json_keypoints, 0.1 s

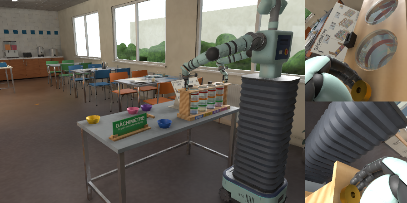R 442 -135 264, 0 2 -100, -85 53 1, 35, tips 13 15 105, 18 63 106, 3 63 105. L 451 395 263, -1 0 -100, -70 71 1, 36, tips 13 -15 105, 18 -64 106, 3 -64 105. Base. Camera -755 1767 621, 74 -62 -25, -64 -77 -1
{"right": {"points": [442.1, -137.6, 384.0, 465.3, -149.9, 263.7, 418.1, -120.8, 264.4], "thumb": [12.6, 15.3, 104.5], "index": [17.6, 63.5, 105.6], "middle": [2.9, 63.2, 105.3]}, "left": {"points": [453.1, 394.7, 382.5, 431.6, 415.2, 262.9, 471.1, 375.1, 262.1], "thumb": [12.8, -15.0, 104.9], "index": [17.7, -63.6, 105.5], "middle": [2.9, -63.9, 105.1]}, "base": [0.0, 0.0, 0.000]}

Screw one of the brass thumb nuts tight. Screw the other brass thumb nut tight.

{"right": {"points": [441.8, -135.8, 384.6, 468.9, -142.5, 264.7, 414.8, -129.3, 264.6], "thumb": [12.6, 15.1, 104.5], "index": [17.6, 64.1, 105.6]}, "left": {"points": [450.6, 393.3, 383.5, 425.4, 406.8, 263.7, 474.8, 380.0, 263.4], "thumb": [12.6, -15.1, 104.9], "index": [18.2, -64.0, 105.5], "middle": [2.9, -64.0, 105.0]}}
